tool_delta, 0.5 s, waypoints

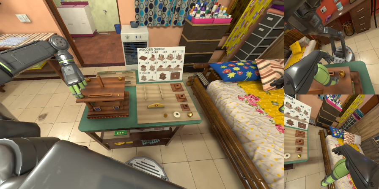R 425 234 192, 0 100 0, 55 0 84, 96, tips 15 -12 123, 21 106 124, 4 106 125, -13 107 122, -28 104 102. L -332 389 346, -1 100 -1, -49 0 87, 56, tips 15 -11 124, 24 -82 125, 6 -82 125, -10 -40 66, -21 -39 60. Base. Head 18 50. Camera 1416, 0 77 64, 100 0 0

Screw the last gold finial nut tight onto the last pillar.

R499500500 L387353553500499446499t500500500i500500500m500500500r500500500l500500500 B500500500
